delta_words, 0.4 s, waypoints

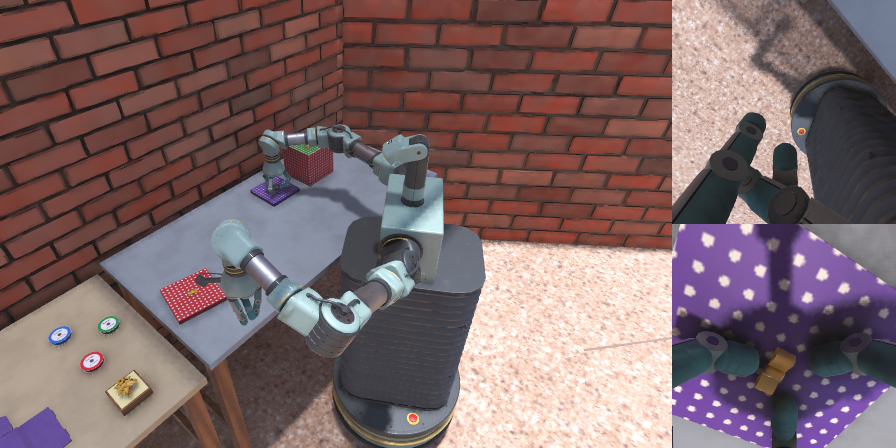R -270 1099 1547, 0 100 0, 75 0 -66, 36, tips 0 -26 133, 23 13 132, -22 13 133. L -226 850 683, 0 100 0, -55 0 83, 32, tips 0 -34 130, 16 -14 157, -15 -7 155. Base. Camera 1936, 0 64 77, 100 1 0

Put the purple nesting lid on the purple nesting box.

R down 2 near 1 tipaway 0 close 10t500506500i496498500m504497500 L tipaway 0 open 1t500500500i500500500m500500500 B500500500
